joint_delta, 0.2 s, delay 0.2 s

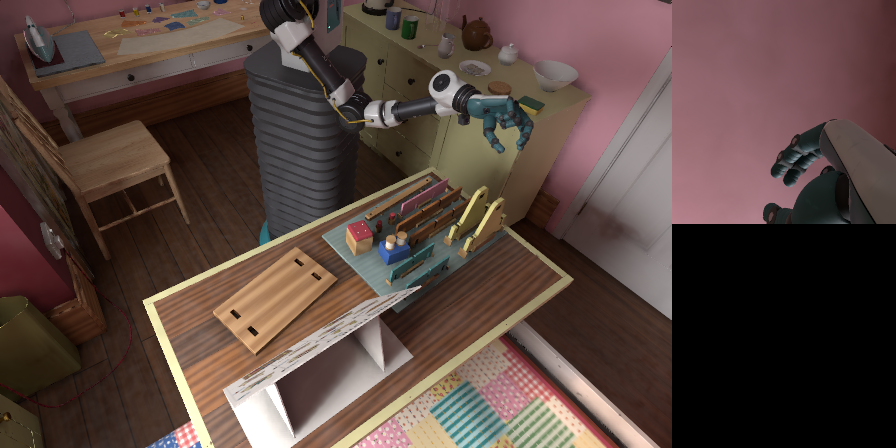R joints 37 -3 83 -54 -38 -16, 673 -327 438, 47 -84 -28, 84 32 45, 23, tips 15 28 124, 24 66 125, 6 66 125, -10 40 66, -22 39 59. Torso joints 410. Base. Camera 655 -1145 966, -29 61 -74, 89 46 3

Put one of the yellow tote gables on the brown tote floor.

R512488477556423574499t500500500i501500501m500500500l500500500 B500500500
